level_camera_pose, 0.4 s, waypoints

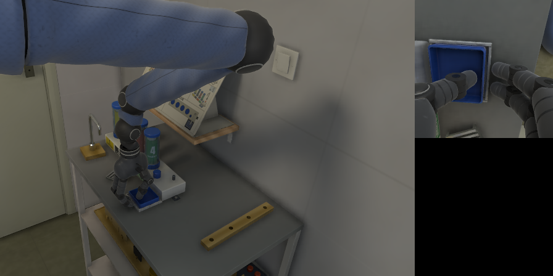R -181 786 911, 4 100 3, -79 5 -62, 19, tips 0 -21 176, 15 20 178, -15 20 178. Base. Camera 814, 4 51 86, 100 -8 0
R455696478504600503421505438019t500500500i500500500m500500500 B500500500

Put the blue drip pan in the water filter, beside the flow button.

R455694478504600503421505439019t500499501
